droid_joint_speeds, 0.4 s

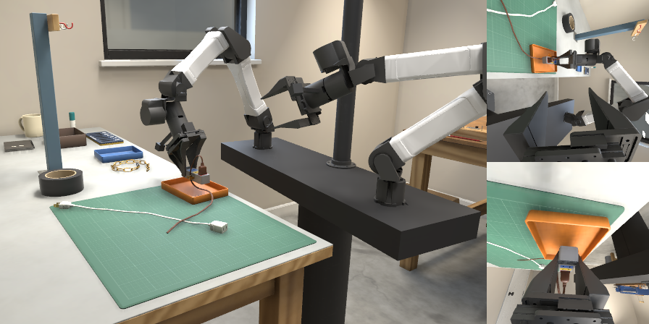R joints 16 27 102 50 53 -87, 396 -136 52, -15 58 -80, -97 -23 2, 29. L joints 52 -50 148 18 83 -96, 258 82 246, 45 -77 -44, 17 -41 90, 75. Camera 783 965 398, -44 -86 -26, -89 45 1

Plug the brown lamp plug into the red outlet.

[-0.01, 0.16, -0.13, 0.23, 0.00, -0.49, 0.74, 0.00, 0.00, 0.00, 0.00, 0.00, 0.00, 0.00]
